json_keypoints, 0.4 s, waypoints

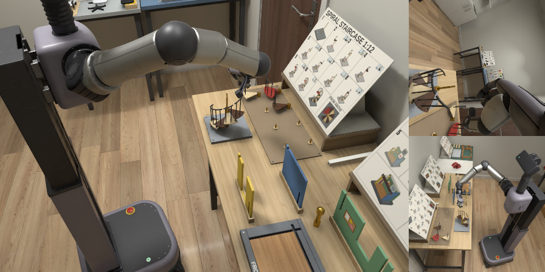R 528 -141 234, 37 27 -89, -24 95 19, 12, tips 15 22 90, 14 57 92, 6 36 62, -8 34 55. Base. Camera 39 -964 856, 29 69 -67, 90 -43 -5
{"arm": {"points": [483.4, -173.1, 340.4, 531.8, -156.1, 230.7, 523.9, -125.4, 236.7], "thumb": [14.6, 21.8, 90.5], "index": [14.2, 56.8, 91.6], "middle": [5.7, 36.5, 61.7], "ring": [-8.1, 33.6, 55.3]}, "base": [0.0, 0.0, 0.000]}

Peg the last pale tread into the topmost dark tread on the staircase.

{"arm": {"points": [481.0, -174.1, 341.2, 529.6, -157.2, 231.6, 521.6, -126.1, 237.7], "thumb": [14.6, 21.0, 90.5], "index": [14.0, 56.8, 91.5], "middle": [5.7, 35.8, 61.1], "ring": [-8.1, 33.6, 55.4]}, "base": [11.8, 11.8, 0.000]}
